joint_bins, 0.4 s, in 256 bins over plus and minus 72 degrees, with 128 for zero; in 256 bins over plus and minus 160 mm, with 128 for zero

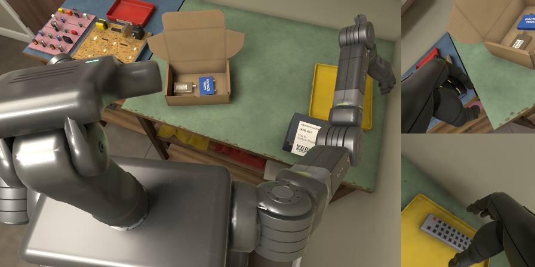R joints 50 34 -14 59 -5 -102 82, 533 -559 867, 0 -2 -100, -14 -99 2, 92, tips 15 -8 124, 21 97 127, 4 101 125, -13 102 121, -27 100 105. L joints 32 58 -31 123 49 -70 27, 450 243 909, 7 -2 -100, -94 34 -7, 30, tips 15 -24 124, 21 -69 125, 4 -69 125, -12 -70 122, -28 -72 110. Torso joints 288. Base. Camera -46 -140 1621, 42 12 -90, 12 -99 -7

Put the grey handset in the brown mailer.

127 127 128 126 128 131 129 237 128 130 128 128 128 128 128 126 128 128 125 128 128 125 129 128 128 128 128 128 128 128 79 128 128 128 128 128 128 128 128 128 128 128 128 128 128 128 128 128 128 128
